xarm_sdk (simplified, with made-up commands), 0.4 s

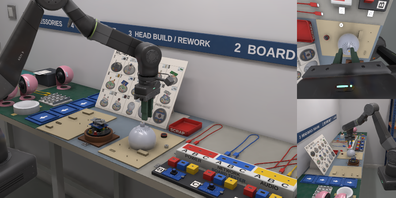R 428 -421 125, 0 1 -100, -100 2 0, 25. Base. Camera -630 -959 596, 84 43 -33, 45 -89 1
arm.set_servo_cartesian([427.5, -420.5, 124.7, 179.8, 0.6, -91.2])
arm.set_gripper_position(190)
base.move(0.0, 0.0, 0.0)

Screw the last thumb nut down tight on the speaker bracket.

arm.set_servo_cartesian([441.5, -490.2, 65.3, 180.0, 0.4, -53.8])
